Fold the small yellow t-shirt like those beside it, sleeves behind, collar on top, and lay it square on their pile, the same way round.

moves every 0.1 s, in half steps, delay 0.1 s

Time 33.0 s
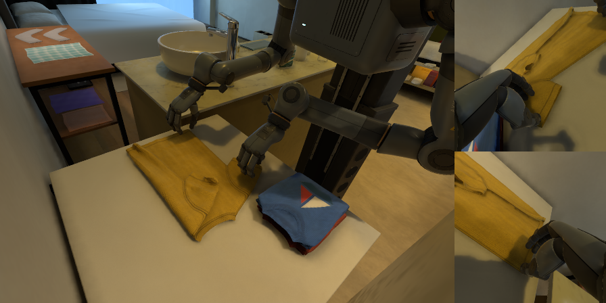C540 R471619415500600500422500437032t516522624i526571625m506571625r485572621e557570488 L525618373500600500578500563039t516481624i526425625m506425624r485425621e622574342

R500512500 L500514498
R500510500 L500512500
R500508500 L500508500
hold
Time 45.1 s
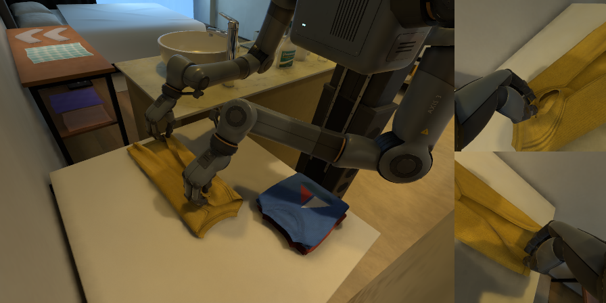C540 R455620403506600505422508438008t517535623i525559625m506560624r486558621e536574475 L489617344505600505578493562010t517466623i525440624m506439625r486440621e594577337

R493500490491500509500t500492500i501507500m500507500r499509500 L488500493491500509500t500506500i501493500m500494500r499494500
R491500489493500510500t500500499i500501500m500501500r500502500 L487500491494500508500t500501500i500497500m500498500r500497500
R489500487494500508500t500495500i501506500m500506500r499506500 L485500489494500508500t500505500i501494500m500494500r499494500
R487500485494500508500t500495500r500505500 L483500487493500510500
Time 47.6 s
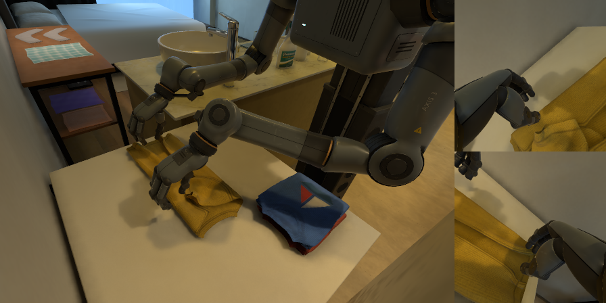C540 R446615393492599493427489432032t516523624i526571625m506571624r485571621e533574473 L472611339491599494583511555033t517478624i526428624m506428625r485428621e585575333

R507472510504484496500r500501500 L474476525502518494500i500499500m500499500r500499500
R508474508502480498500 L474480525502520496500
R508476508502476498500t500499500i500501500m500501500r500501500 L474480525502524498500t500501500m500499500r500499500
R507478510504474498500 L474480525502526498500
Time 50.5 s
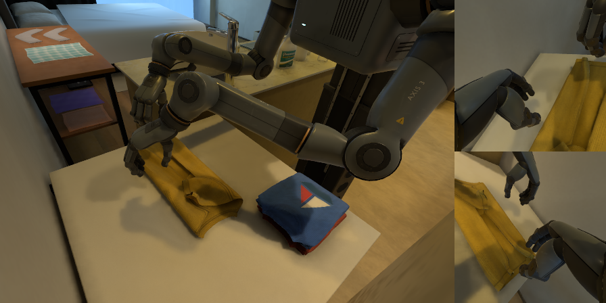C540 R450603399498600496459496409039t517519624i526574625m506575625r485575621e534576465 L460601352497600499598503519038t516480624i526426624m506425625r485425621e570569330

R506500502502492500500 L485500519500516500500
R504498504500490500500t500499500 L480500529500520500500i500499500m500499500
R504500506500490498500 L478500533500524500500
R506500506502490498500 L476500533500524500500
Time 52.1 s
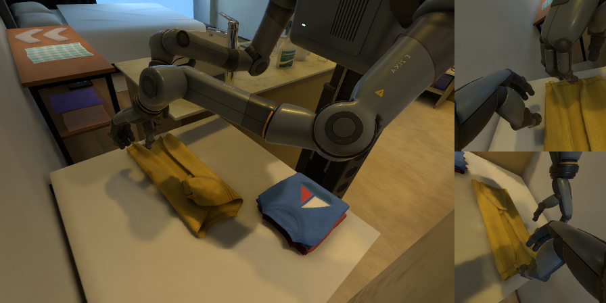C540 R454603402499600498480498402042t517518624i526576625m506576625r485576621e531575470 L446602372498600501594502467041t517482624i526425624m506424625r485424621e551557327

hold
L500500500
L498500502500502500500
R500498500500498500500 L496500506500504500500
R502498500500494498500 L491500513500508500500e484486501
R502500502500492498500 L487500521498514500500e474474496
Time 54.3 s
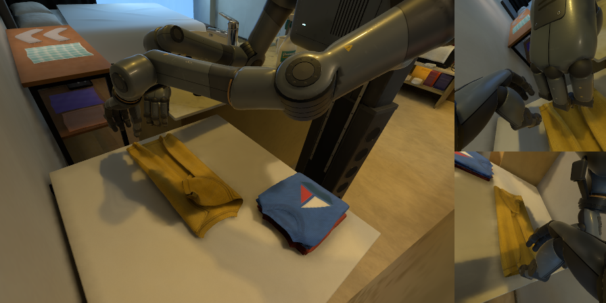C540 R456603404500600500502500400042t517518624i526576625m506576625r485576621e526572472 L435602388500600500575500434041t517482624i526425624m506424625r485424621e534542338

R500536500e502536498 L500534500e498534500
R500546500e502544498 L500546498e498542500
R500546500e502542500 L498546500e500540504
R500540500e500540500 L500540500e500540502
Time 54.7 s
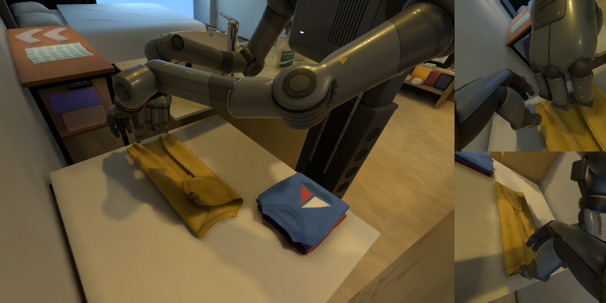C540 R456609404500600500501500400042t517518624i526576625m506576625r485576621e526578472 L435609388500600500575500434041t517482624i526425624m506424625r485424621e534548338

R500526500e498536500 L502526500e500536496
R500508500e498520500 Le498518496
Re500506500 L500500500
hold
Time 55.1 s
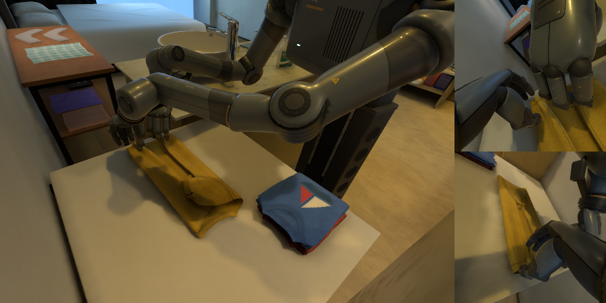C540 R456615404501600500501500400042t517518624i526576625m506576625r485576621e526585472 L435615388500600500575500434041t517482624i526425624m506424625r485424621e534555338

hold
L500500500
R500502500
R502504500 L500504500500500498500
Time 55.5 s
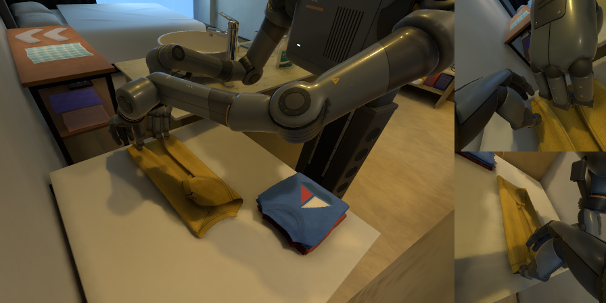C540 R456615404500600500501500400042t517518624i526576625m506576625r485576621e526585472 L435615388500600500575500434041t517482624i526425624m506424625r485424621e534555338

R502506500 L502506500
R502510498 L502510500
R500512498 L500512500
R500512498498500500500 L500512500498500498500
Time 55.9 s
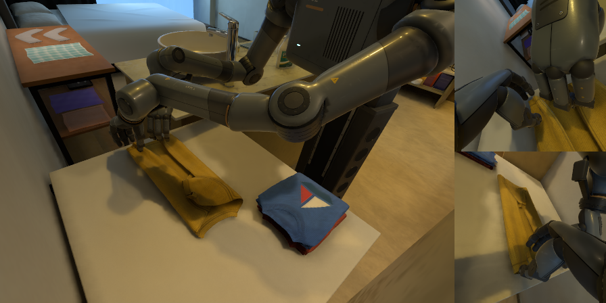C540 R456617403501600500501500400042t517518624i526576625m506576625r485576621e527585472 L435617388500600500575499434041t517482624i526425624m506424625r485424621e534555339

R500512500 L500512500
R502514500 L500512498
R502512498 L502512498
R502508498 L502510500
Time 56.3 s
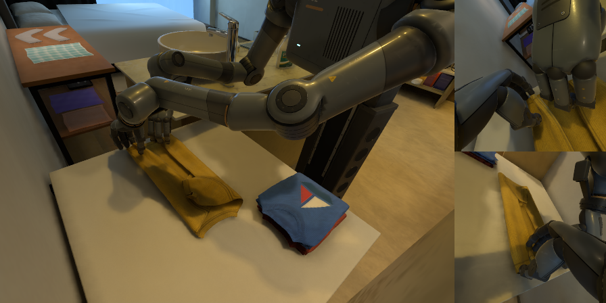C540 R457620403501600499501499400042t517518624i526576625m506576625r485576621e528586472 L435619388501600499575498434041t517482624i526425624m506424625r485424621e534555340

R500506500 L500506500
L500502500
hold
hold
hold
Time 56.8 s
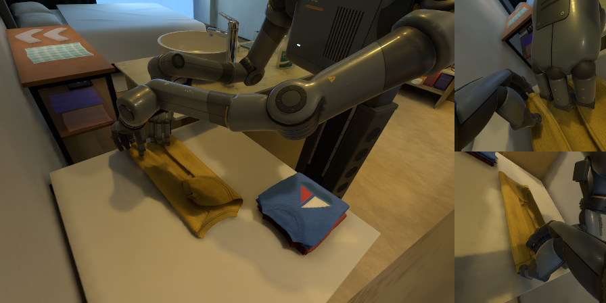C540 R457621403501600499501499400042t517518624i526576625m506576625r485576621e528586471 L435620388501600499575498434041t517482624i526425624m506424625r485424621e534555341

R500502500 L500502500500500498500
R500504500 L500506500
R500506500 L500506500
R502508500 L500506500
R502508498 L500506500
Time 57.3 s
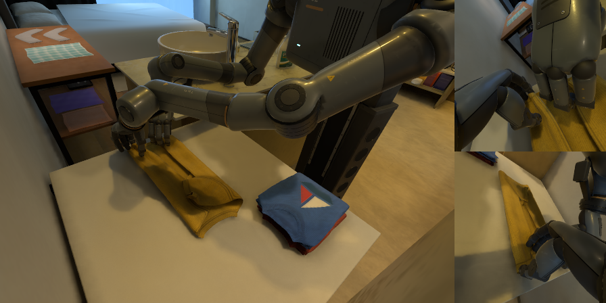C540 R456621403501600499501499400042t517518624i526576625m506576625r485576621e528586471 L435621388502600499575498434041t517482624i526425624m506424625r485424621e534555342

R500506500 L500506500
R500506500 L500506500
R500506500 L500508500i500499500m500499500
Rt499499500 Lt499501500
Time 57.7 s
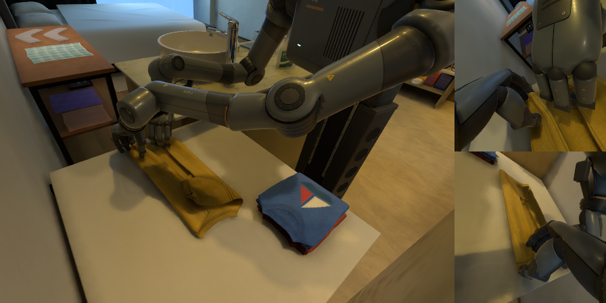C540 R457623403500600499501499400041t517518624i526576625m506576625r485576621e528586471 L435622388502600499575498434041t517482623i526425624m506425625r485424621e533555342

R500506500500500500500
hold
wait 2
L502506498
R500506498t500499500 L502506496m500498500
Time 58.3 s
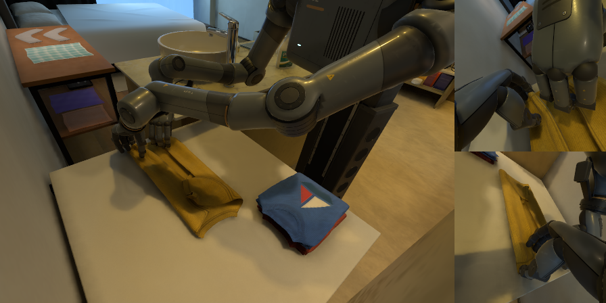C540 R457623403500600499501499400042t517518623i526576625m506576624r485576621e528586471 L435622388502600499575498434041t517482623i526424624m506424624r485424621e533555343

Rt500501500r500497500 L504508494t500499500m500499500r500503500
R500506496t500507500i500496500m500498500r501494500 L504508494t501493500i500503500m500502500r501506500
R500506494t501515498i499492499m500496499 L504506494t501486498i499508499m500505499
Rt502524494i499487497m500493498 L504508494t502477495i499513498m500508499
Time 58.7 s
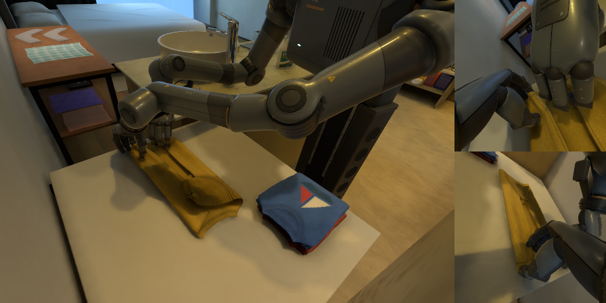C540 R457623403500600499501499400040t517519623i526575625m506575624r485573621e528586471 L436622388502600499575498434039t516480623i526424624m506424624r485427621e534556342

R498506496t503526492i499485496m500491498r500496500 L504508494t503474492i499515497m500509498r500503500
Rt502517495m500493499r500496500 L504506496i499512498m500508499r500504500
R500504498i499492499m500495500r500495500 L504504496t501490497i499508498m500507499r501506500
R500504496t500504499m500496500r500495500 L504504494t500496500i500506499m500505500r501506500
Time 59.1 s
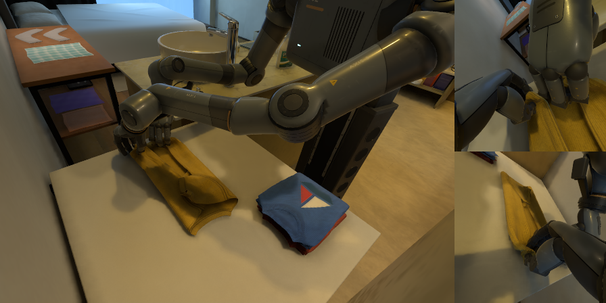C540 R457623402500600499501499400005t519543618i525562622m506566622r486568621e528586471 L437623387502600499575498434005t519457618i525438623m506434622r486431621e535557340

R500504496500500500500t500506498i499493499m500495500r500495500 L504506492i500506499m500505500r500505500
R500506496t500505499r500496500 L504508494t500497500r500504500
R500506496t501509497i499493498m500495499r500496500 L504508494t500495498i499508498m500505499r500504500
R500506496t501509497 L506508492t500495498
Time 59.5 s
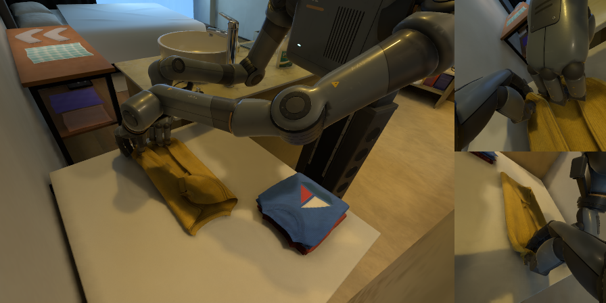C540 R457623401500600498501498400003t518541620i525560623m506563623r486562621e528586470 L437623386501600499575498434003t518457619i525438623m506437623r486438621e536557339

R498506496t502514494i499490497m500495499r500498500 L506508492t501489496i499510497m500506499
R498506496t502515494m500495499r500498500 L504510492t502487495i499511496m500506498
R500506496t502516494i499489497m500494499 L504510492t502486494i499512496m500507498r500501500
R500508494t502517493i499489496r500498500 L506508492t502485494i499513496m500508498r500502500
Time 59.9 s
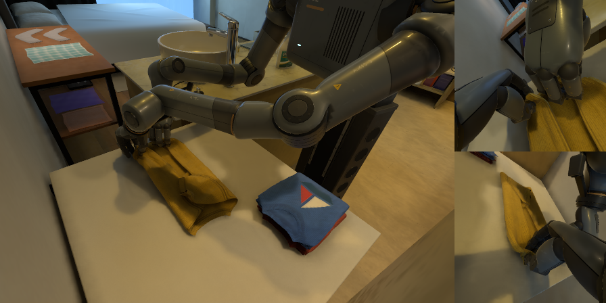C540 R457623400500600498501498400002t518541620i525559623m506561623r486559621e528586470 L438623386501600499575499434002t518457620i525439623m506438624r486441621e536558338

Ri499488496m500494498r500498500 L504510492
R498506496t502518492i499487496m500493498 L502510494i499514495
L502510494t502484493i499515495m500509497r500502500
Rr500498500
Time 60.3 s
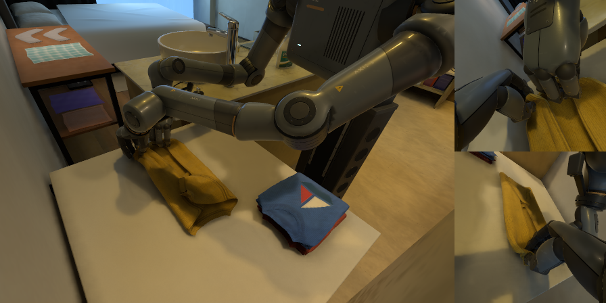C540 R457623400500600498501498400001t518541621i525558623m506560623r487557621e527586470 L439623385501600499575499434002t518457620i525439624m506439624r487443621e537558337

Rt502520492i499487495m500493498 Lt502483493
L500510496i499515494
Ri499486495m500493497r500499500 Li499516494r500501500
Rt503521491m500492497r500498500 Lt502482492m500509496
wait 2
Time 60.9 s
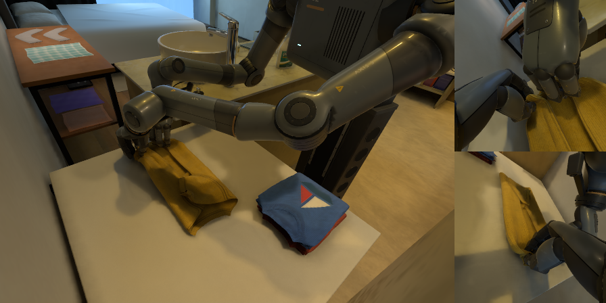C540 R457623400500600498501498400001t518541622i524558624m506559624r487554622e527586470 L439623385501600499575499434001t518457620i525439624m506439624r487445621e537558337

Rt503522490i499485494m500492497
R500506500 L500506496
R500498500 L500498496498498500500
R500490500r500499499 L500490496
R502482498m500491496 L502482496500500500500
R504474498502500500500 L502474496
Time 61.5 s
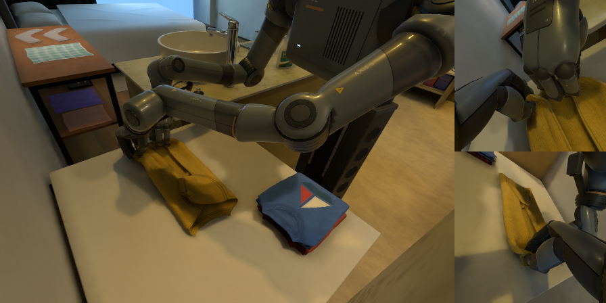C540 R457622400500600498501498400001t518541622i524558624m506559624r487554621e527586470 L439622384501600499576498435001t518457621i525439625m506439624r487445621e538559335

R506468498 L504470496502502502500
R506466494502500500500 L504466496
R508468492 L507468490502502502500
R511468491502500500500 L509466489
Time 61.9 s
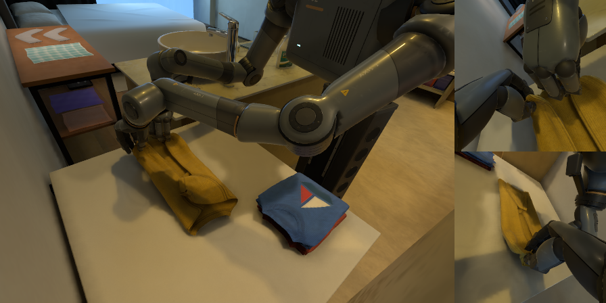C540 R458616399500600500501500400001t518541622i524558624m506559624r487553621e526586470 L440615384500600499575499434001t518457621i525439624m506439624r487445621e539558332

R513468491 L511468489500502500500
R515468489502500500500 L511468489500504500500
R515468487502500498500 L511468485502502502500
R515470483502498498500 L513470483502502502500
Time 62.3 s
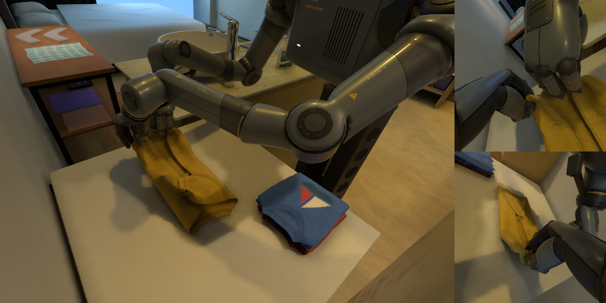C540 R461608397500600501501501400001t517541622i524558624m506559624r487553621e525585469 L442608381499600500574501432001t518457621i525439625m506439624r487445621e541558325

R517472481502492500500 L515472481
R519474481502488500500 L517472479502502500500
R521474481502488500500 L517474479
R521474479502488500500i499484494 L519476477502502502500
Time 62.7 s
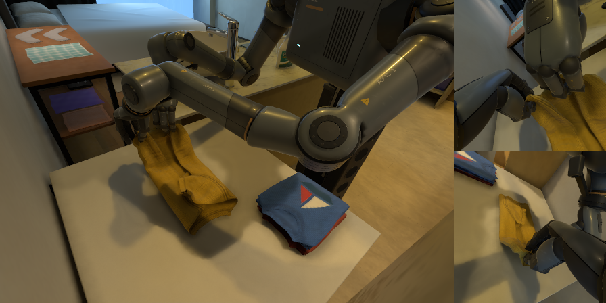C540 R464602393500600503506503400001t518541622i524558624m506559624r487553621e523585468 L445602377498600501573502432001t518457621i525439625m506439624r487445621e543558321

R523476477502486500500e487498481 L519476477
R524478473502486500500r500499500 L520478475502502500500
R524480473502488498500t503523490 L522480473502502500500
R522480473502488500500 L524482471502502502500
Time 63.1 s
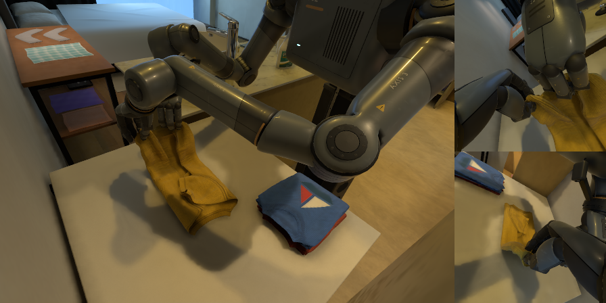C540 R469597388499600504516504401001t518541622i524558625m506559624r487553621e520584465 L449597372497600503572504431001t518457621i525439625m506439624r487445621e547558316

R524484471502488500500 L524482473m500510497
R524486471502488500500m500491496 L522486473500502500500
R522488475502488500500t503523489i499483493 L520488475500504500500m500510496
R515492481500492500500r500499500 L517492479t502481491i499517494r500501500
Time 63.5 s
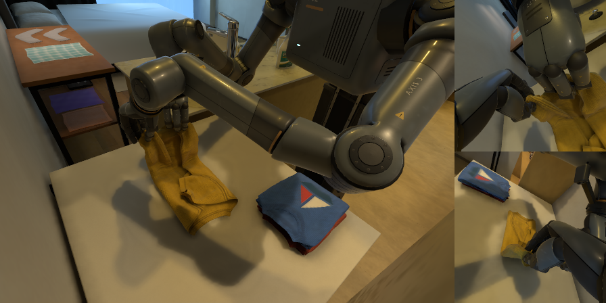C540 R474594382499600506525506403000t518541622i524558625m506559624r487552621e517584461 L454593366496600503571505430001t518457621i525439624m506440625r487445621e553558310

R511494485500494500500 L513494487
R509496491 L506496492502500500500
R504498496500498500500 L502498498m500510496
Lt502480491
